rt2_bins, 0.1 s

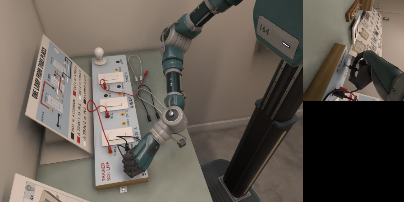R 529 -13 66, 75 -39 -53, 47 88 1, 0, tips 18 35 106, 21 55 108, 7 45 63, -10 43 56, -22 42 51. Base. Camera 609 394 787, -28 -63 -72, -92 39 1

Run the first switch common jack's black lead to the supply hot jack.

0 127 129 129 122 118 128 255 128 128 128 128 128 128 128 128 128 128 128 128 128 128 128 128 128 128
